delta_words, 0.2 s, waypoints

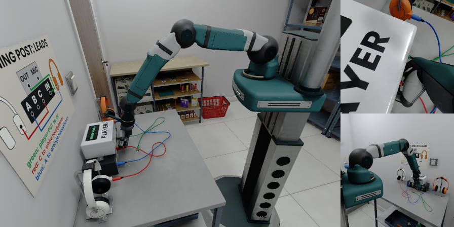R -257 568 628, -22 75 -62, -2 63 77, 3, tips 13 34 106, 19 59 109, 7 45 62. Base. Camera 594, -2 51 86, 100 4 0

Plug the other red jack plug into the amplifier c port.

R right 3 up 7 away 5 cw 1 open 12t499489500i499511499m500499503 B500500500
